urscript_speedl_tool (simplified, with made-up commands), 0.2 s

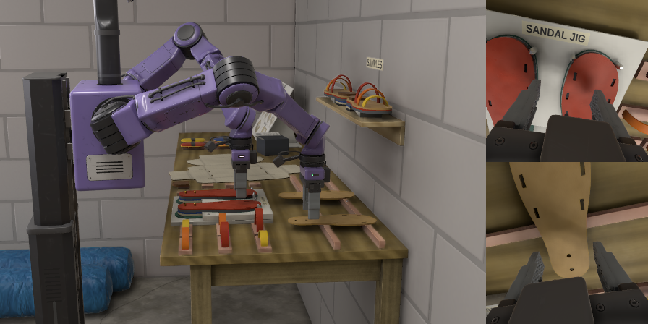R 179 469 1535, 0 100 0, 6 0 -100, 72. L -9 450 1674, 0 100 0, 7 0 -100, 73. Base. Camera 520, 0 21 98, 100 0 0

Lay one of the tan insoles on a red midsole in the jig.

right: speedl(in_tool([0.000, 0.000, 0.000, 0.00, 0.00, 0.00]), a=5)
right: rq_move(59)
left: speedl(in_tool([0.201, -0.112, 0.000, 0.04, -0.01, 0.05]), a=5)
left: rq_move(58)
set_base([0.000, 0.000, 0.00])
